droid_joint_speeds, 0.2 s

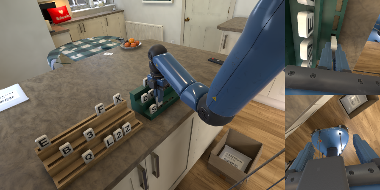R joints -15 5 111 0 -113 15, 446 -120 115, 4 1 -100, 0 -100 -1, 94. L joints 8 11 97 0 -108 108, 497 274 82, 0 0 -100, -90 -44 0, 11. Torso joints 838. Base. Camera -85 509 549, 79 -21 -57, -31 -95 -8

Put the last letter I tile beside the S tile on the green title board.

[0.00, 0.00, 0.00, 0.00, 0.00, 0.00, 0.00, 0.00, -0.02, -0.18, 0.00, 0.20, 0.00, 1.00, 0.000, 0.000, 0.000, 0.00]
